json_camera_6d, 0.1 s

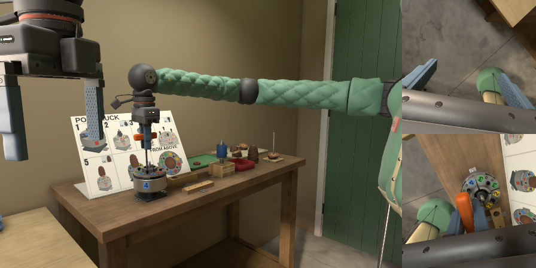R -173 35 857, 2 99 16, -56 -12 82, 15. L -169 6 331, 1 99 16, 30 -15 94, 110. Base. Camera 350, -1 -99 -16
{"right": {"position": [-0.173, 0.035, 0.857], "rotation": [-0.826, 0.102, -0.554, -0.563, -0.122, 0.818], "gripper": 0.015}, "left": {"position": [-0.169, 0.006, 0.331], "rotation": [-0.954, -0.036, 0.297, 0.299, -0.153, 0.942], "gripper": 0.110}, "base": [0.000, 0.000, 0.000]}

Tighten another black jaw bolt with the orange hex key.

{"right": {"position": [-0.172, 0.039, 0.857], "rotation": [-0.841, 0.088, -0.534, -0.541, -0.123, 0.832], "gripper": 0.000}, "left": {"position": [-0.168, 0.005, 0.331], "rotation": [-0.954, -0.036, 0.297, 0.299, -0.154, 0.942], "gripper": 0.110}, "base": [0.000, 0.000, 0.000]}
